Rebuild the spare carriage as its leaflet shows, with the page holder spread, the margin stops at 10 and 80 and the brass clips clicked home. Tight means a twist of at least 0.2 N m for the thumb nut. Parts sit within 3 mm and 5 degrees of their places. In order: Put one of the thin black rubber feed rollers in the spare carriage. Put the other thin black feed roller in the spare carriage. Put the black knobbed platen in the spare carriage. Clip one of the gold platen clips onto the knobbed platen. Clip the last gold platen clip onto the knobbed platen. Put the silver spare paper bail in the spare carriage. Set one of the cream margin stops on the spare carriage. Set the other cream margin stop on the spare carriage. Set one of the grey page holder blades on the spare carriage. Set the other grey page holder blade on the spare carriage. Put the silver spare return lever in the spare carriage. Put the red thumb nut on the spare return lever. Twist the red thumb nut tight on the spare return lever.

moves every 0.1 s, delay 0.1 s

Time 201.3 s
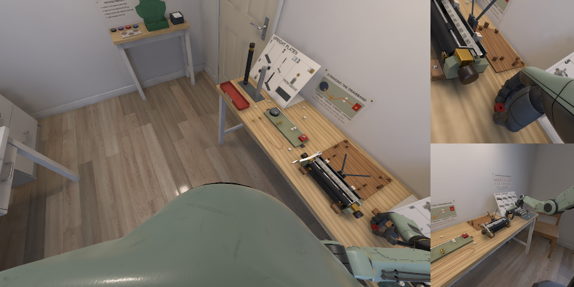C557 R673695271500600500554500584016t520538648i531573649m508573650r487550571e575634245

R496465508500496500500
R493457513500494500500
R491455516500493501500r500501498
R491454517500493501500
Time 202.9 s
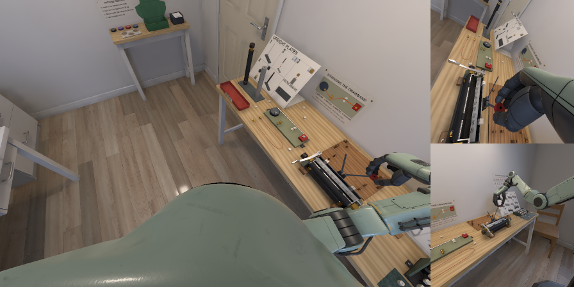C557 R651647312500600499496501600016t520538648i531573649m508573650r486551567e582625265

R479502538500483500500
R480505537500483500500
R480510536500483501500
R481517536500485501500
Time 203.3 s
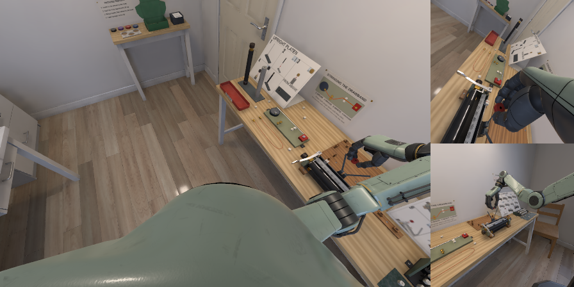C557 R641648331500600499466501594016t520538648i531573649m508573650r486551567e581621277

R482524534501486500500
R483532531501487500500
R485534527501488500500
R487530524501490500500
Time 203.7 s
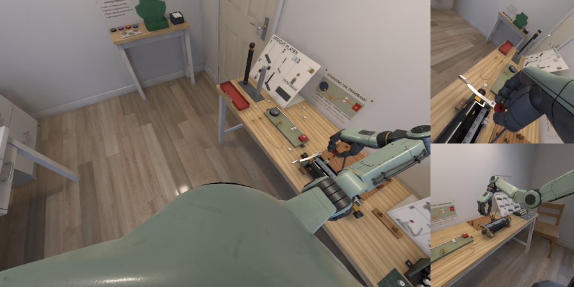C557 R633661346499600499447500585016t520538648i531573649m508573650r486551567e579618286

R491521516500493499500
R496509506
R499501501
hold
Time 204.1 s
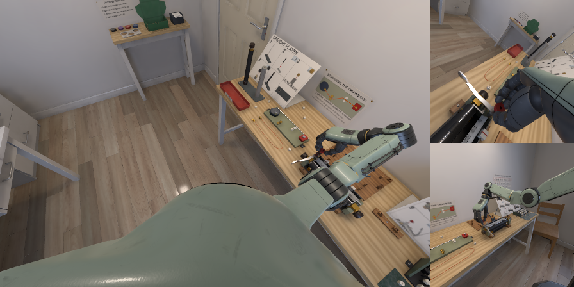C557 R630668351500600499440501580016t520538648i531573649m508573650r486551567e578617289

hold
R500502500502500500500t502526491i497488496m499485493
R500505500t502529489i497486495m499484492
R500507500501501500500t502530489
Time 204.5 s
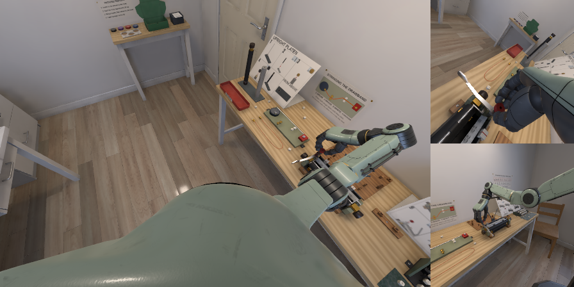C557 R630669351500600501440499580016t520538648i531573649m507572649r486551567e578618288

R500506500501503500500
R500504500500511500500
R500501499500521500500
R500500499500527500500
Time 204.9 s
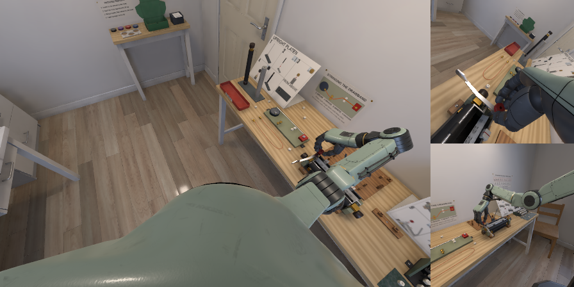C557 R630671352500600501446499584015t519538648i531573649m507572649r486551567e576621287

R499500499500531500500
R499500499500535499500
R499500500500537499500
R499500500500538500500
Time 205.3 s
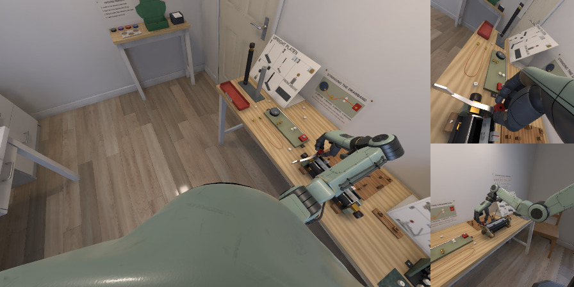C557 R630671351501600501498499600015t519539648i531573649m507572649r486551567e561639280

R499500500500537500500
R499500500500536499500
R499500500500536499500
R499500500500535499500
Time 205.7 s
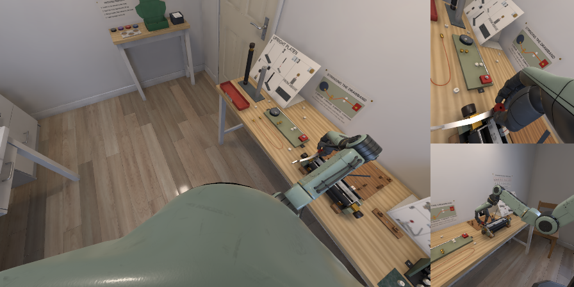C557 R630671351501600501553499585015t519539648i531573649m507572649r486551567e550647279

R499500500499524499500
R499500500499509500500
hold
hold
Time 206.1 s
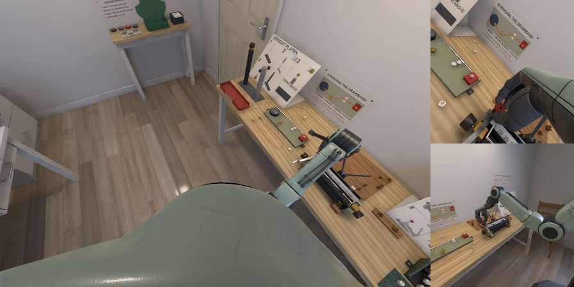C557 R630671351502600500575499567015t519539648i531573649m507572649r486551567e546648280

R499496500
R499493500
R500493500
hold
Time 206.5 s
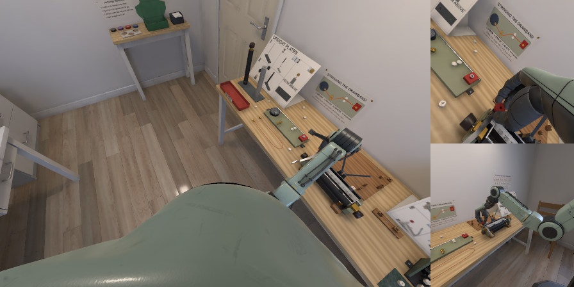C557 R629671351501600499574500567015t519539648i531573650m507572649r486551567e546648280

hold
Rt502515496i499492498m500491497
Rt500499500i500499500m500499500
Ri500501500m500501500
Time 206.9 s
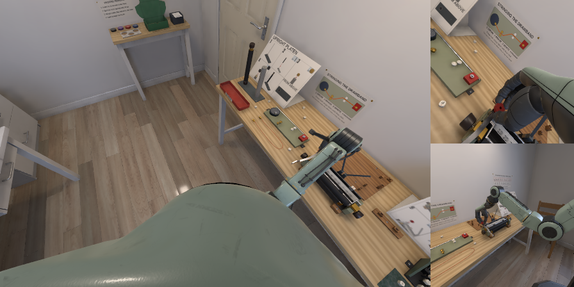C557 R629670351501600499574499567016t519538649i531573650m507573650r486551567e547648280

hold
Rt500500499i500502500m500502500
Rt500497500i500504500m500504500r500499504
Rt500493500i500508500m501508500r500499506
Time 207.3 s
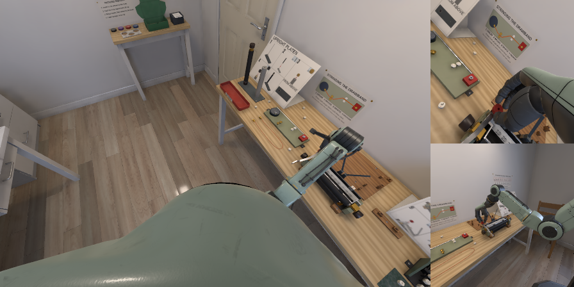C557 R630669352502600500574499567018t519537648i531575650m507574650r486551567e547648281

Rt501492501i500509500m501509500r500499506
Ri500506500r500499507
Rr500499506
Rr500499505
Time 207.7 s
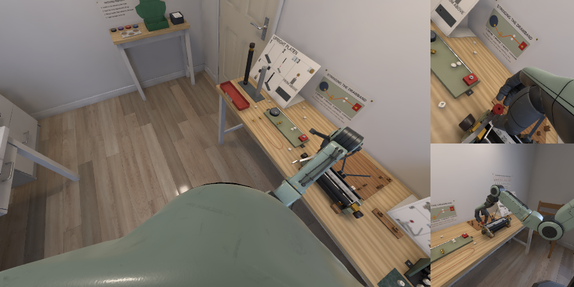C557 R630669352502600500574499567035t519530649i531583650m508583650r487549576e547648281

Rr500499503
R500500500500492500500
R500499499500477500500
R501499499500466500500
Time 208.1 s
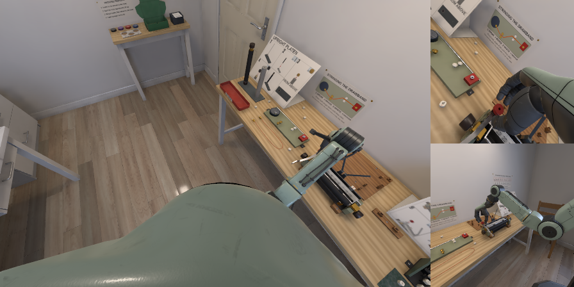C557 R630669352502600500567499574036t519529649i531583650m508583650r487548580e550647280

R501500499500462500500
R501500500501462501500
R500500500501462501500
R501499500500461501500
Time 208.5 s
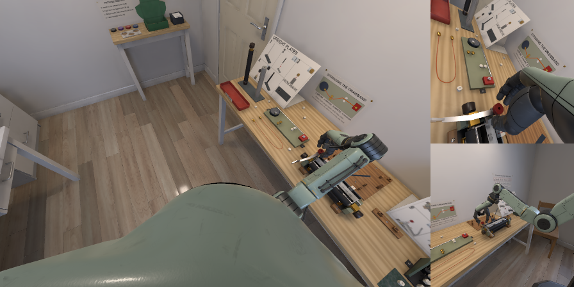C557 R630669351502600501516499599036t519529649i531583650m508583650r487548580e560640280

R501499500500462501500
R501499500501466501500
R500500500500470500500
R500499500500471500500
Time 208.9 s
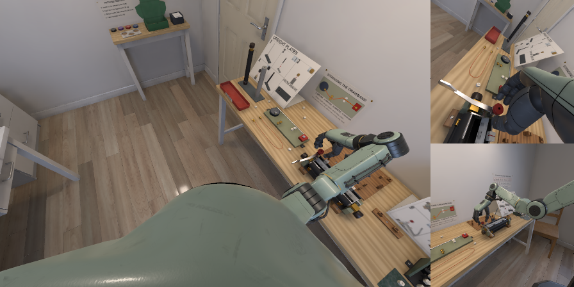C557 R630669351501600501462499592036t519529649i531583650m508583650r487548580e573626285

R498501503500478501500
R494506508498491501500
R489507510
R485503507
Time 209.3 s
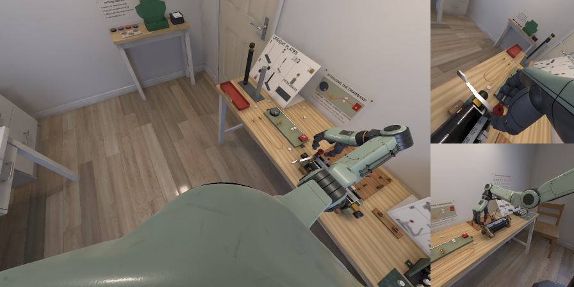C557 R628671354500600500440500580038t519527649i531583650m508583650r487548580e576619290

R484501505500500500500t501504499
R485502506t502509499
R489501509t501512498
R493501512t499514498
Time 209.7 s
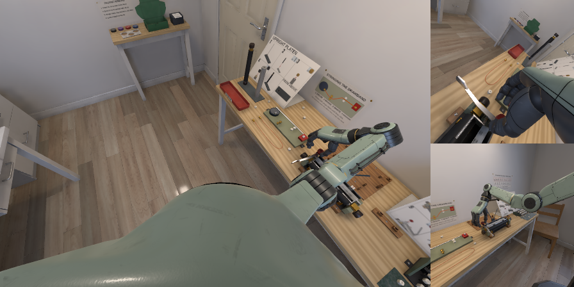C557 R623671355500600500440501580045t521519650i531583650m508583650r487548580e573623290

R499500513t496514498
R505500512t494509498
R510499510t492505499
R513500506t493500500
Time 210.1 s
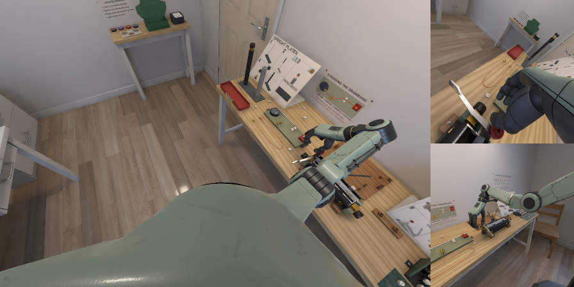C557 R623671360500600499440500580027t522537647i531583650m508583650r487548580e574619293

R513500501t495495501
R511500497t497493501
R509500494t498490501
R506500490t500489502
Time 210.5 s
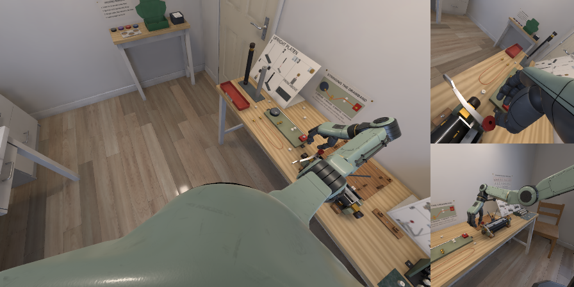C557 R627671361500600500440500580026t517538647i531583650m508583650r487548580e577614294

R502501488t502488502
R497501487t505488502
R492501488t508490502
R487501491t512495502
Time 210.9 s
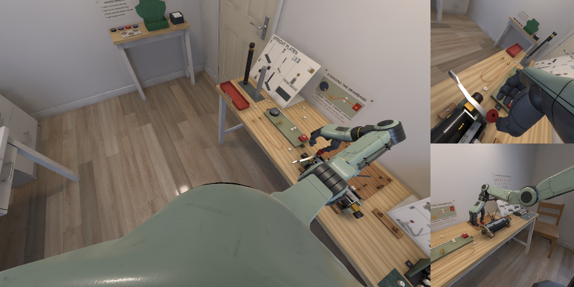C557 R628671356500600500439500580040t510524648i531583650m508583650r487548580e576618291

R485501497t512502501
R486500502t510507500
R490500507t506511500
R494501510t502512499
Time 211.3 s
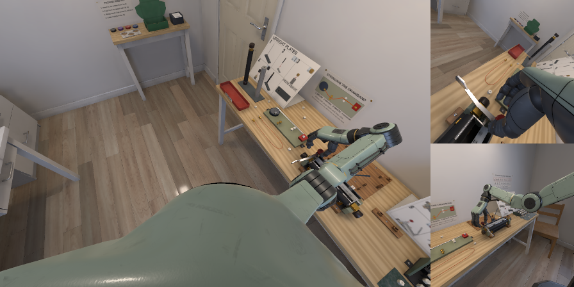C557 R623671356500600500440500580046t524519650i531583650m508583650r487548580e572623290

R499500511t498511499
R504499511t496509499
R509499510t494507499
R512500508t492502500
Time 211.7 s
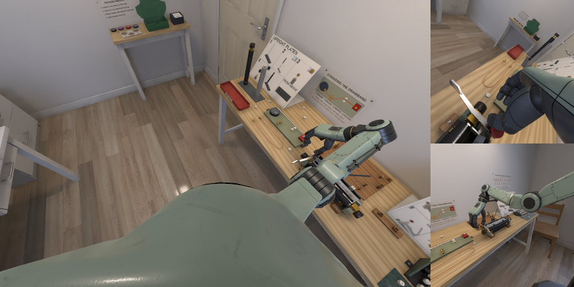C557 R622672359499600499440500580034t529531649i531583650m508583650r487548580e573621292

R514501503t489497500
R514501497t488493501
R511500492t490490501
R506501489t493487502
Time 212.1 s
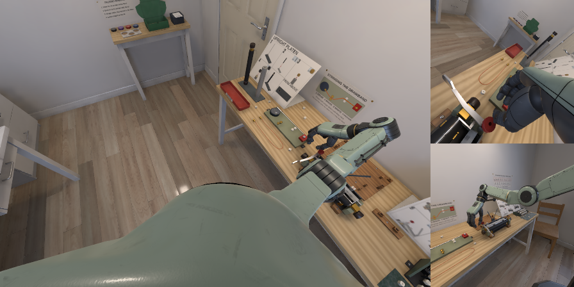C557 R627671361500600500440500580025t520540647i531583650m508583650r487548580e577614294

R502501488t498486502
R497501487t502487502
R492501489t506490501
R487501492t509495501
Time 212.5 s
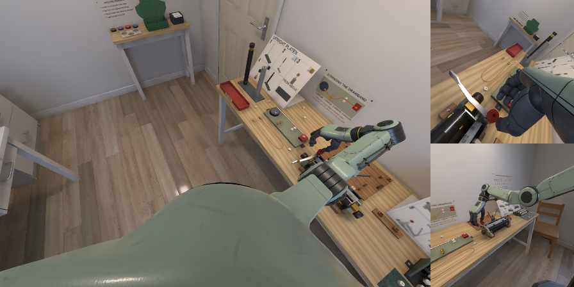C557 R628671356500600500439500580040t509524648i531583650m508583650r487548580e576618291

R486501497t512501501
R486501502t511506501
R489500507t509511500
R493500510t505514499
